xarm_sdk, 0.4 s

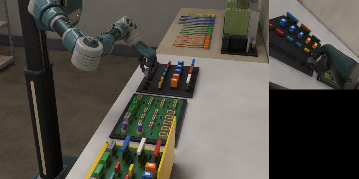R 464 -18 87, 0 0 -100, 100 1 0, 13, tips 15 31 124, 23 59 125, 6 59 125, -10 40 59, -21 39 54. Base. Camera 792 -1431 697, -24 87 -44, 96 26 0
arm.set_servo_cartesian([463.6, -18.2, 87.3, 179.8, -0.1, 90.6])
arm.set_gripper_position(114)
arm.move_thumb(14.8, 31.4, 124.2)
arm.move_index(23.3, 59.4, 125.5)
arm.move_middle(5.6, 59.2, 125.2)
arm.move_ring(-9.7, 39.8, 59.2)
arm.move_little(-21.1, 39.5, 53.8)
base.move(0.0, 0.0, 0.0)

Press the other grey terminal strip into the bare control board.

arm.set_servo_cartesian([465.9, -119.9, 83.6, 179.9, 0.1, 90.5])
arm.set_gripper_position(5)
arm.move_thumb(16.3, 48.6, 119.1)
arm.move_index(21.8, 49.6, 121.7)
arm.move_middle(5.3, 50.7, 121.4)
arm.move_ring(-9.8, 40.8, 56.9)
arm.move_little(-21.1, 40.5, 52.4)
base.move(0.0, 0.1, 0.0)
